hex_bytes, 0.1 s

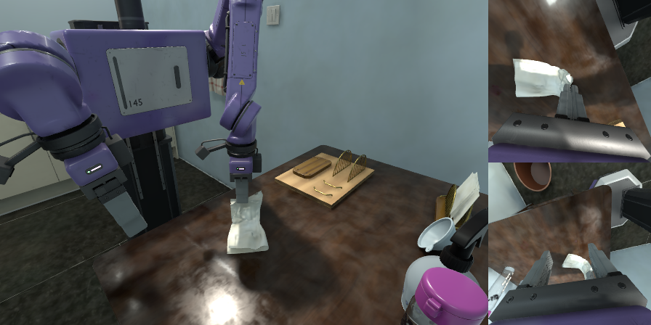R -185 239 309, 20 97 14, -60 0 80, 69. L -9 354 510, 0 100 1, 2 -1 100, 2. Base. Camera 419, -1 45 89, 100 1 0

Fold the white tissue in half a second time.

80080080080080080042F7FC75E78C7617FE7FFFCF800800800
